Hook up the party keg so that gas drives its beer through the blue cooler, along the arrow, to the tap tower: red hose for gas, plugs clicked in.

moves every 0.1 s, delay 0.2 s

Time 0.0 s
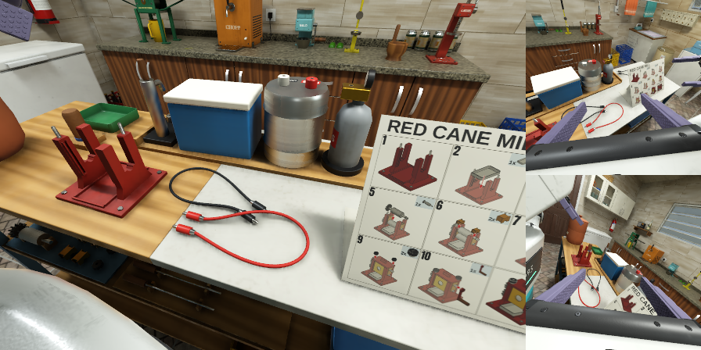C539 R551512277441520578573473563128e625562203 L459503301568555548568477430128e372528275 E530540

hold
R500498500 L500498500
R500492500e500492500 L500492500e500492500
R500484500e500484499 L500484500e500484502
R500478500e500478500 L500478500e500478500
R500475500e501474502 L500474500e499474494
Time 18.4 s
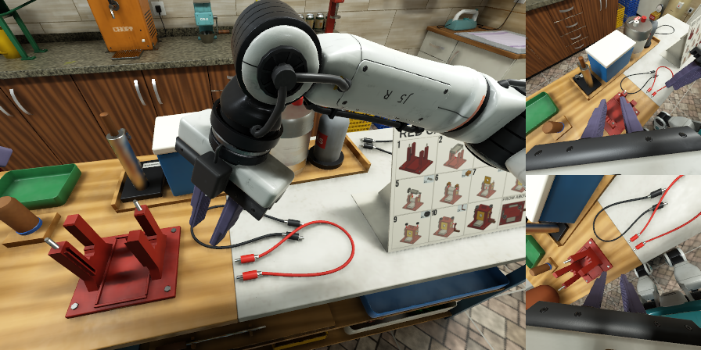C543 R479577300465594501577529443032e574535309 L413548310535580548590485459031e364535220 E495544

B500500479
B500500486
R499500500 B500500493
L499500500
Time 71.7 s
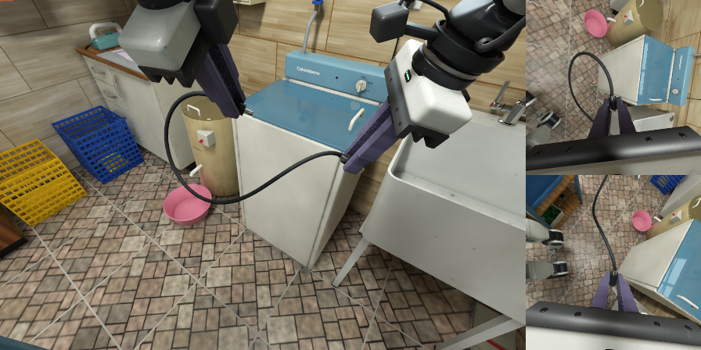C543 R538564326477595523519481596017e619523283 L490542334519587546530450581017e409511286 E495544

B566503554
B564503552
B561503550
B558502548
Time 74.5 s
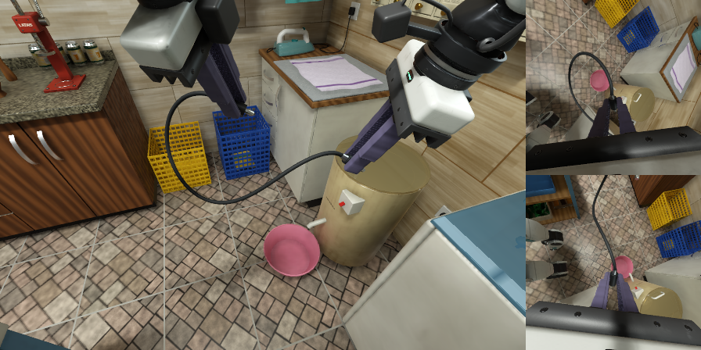C543 R538564326477594523519481596017e619523283 L490542334519587546530450581017e409511287 E495544

B543502537
B547502540
B550502543
B553502546
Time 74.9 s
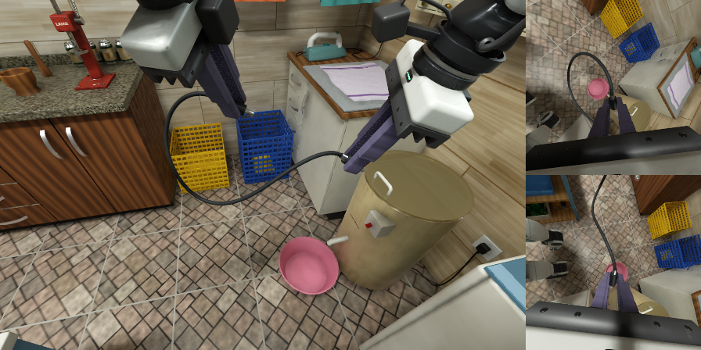C543 R538564326477595523519481596017e619523283 L490542334519587546530450581017e409511286 E495544

L499500500 B556502548
B559502550
B562503553
B565504556
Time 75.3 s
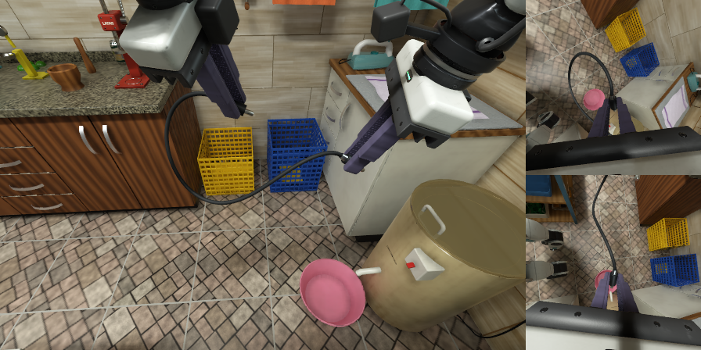C543 R538564326477595523519481596017e619523283 L490542334519587546530450581017e409511286 E495544

B567504557
B568504558
R499500500 B570504560
R499500500 B571504561
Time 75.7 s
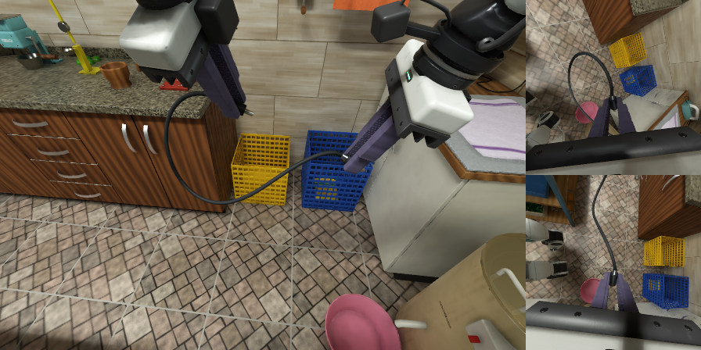C543 R538564326477595523519481596017e619523283 L490542334519587546530450581017e409511286 E495544

B572504562
L499500500 B573504563
B574504563
B574504563
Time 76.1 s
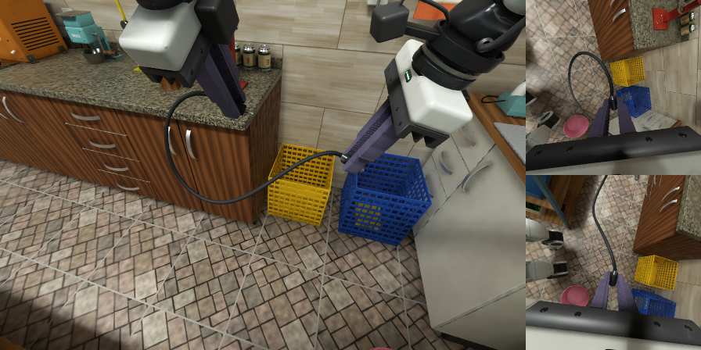C543 R538564326477595523519481596017e619523283 L490542334519587546530450581017e409511286 E495544

B573504563
B572504562
B572504561
B571504561
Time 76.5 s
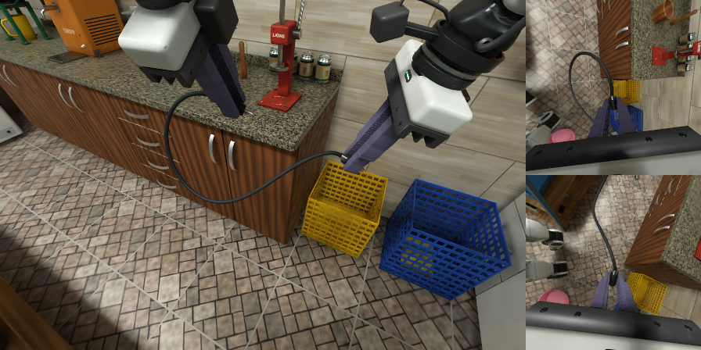C543 R538564326477595523519481596016e619523283 L490542334519587546530450581017e409511286 E495544

B569504560
B567504558
B566503556
B564503554
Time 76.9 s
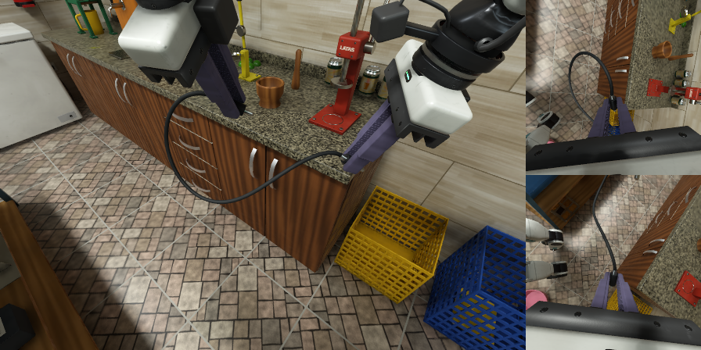C543 R538564326477595523519481596017e619523283 L490542334519587546530450581017e409511286 E495544

B561503552
B558503550
B555502547
B552502544
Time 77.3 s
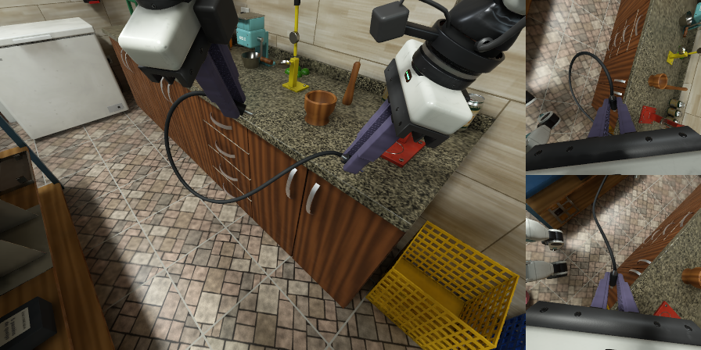C543 R538564326477595523519481596017e619523283 L490542334519587546530450581017e409511286 E495544

B548502542
B545502539
R500499499 L500499499 B541501535
B537501531
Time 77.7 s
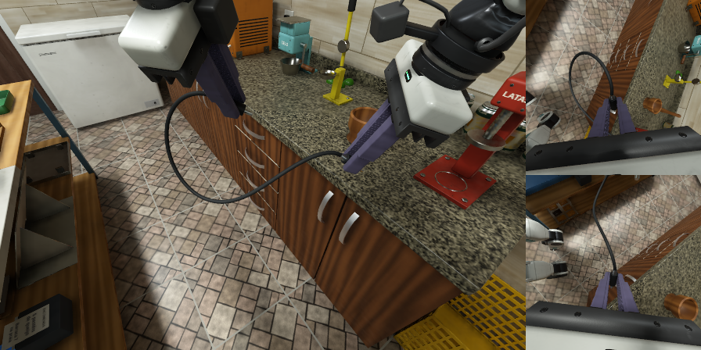C543 R538564326477595523519481596017e619523283 L490542334519587546530450581017e409511286 E495544

B533501528
B528500524
B524500521
R501500499 B520500517
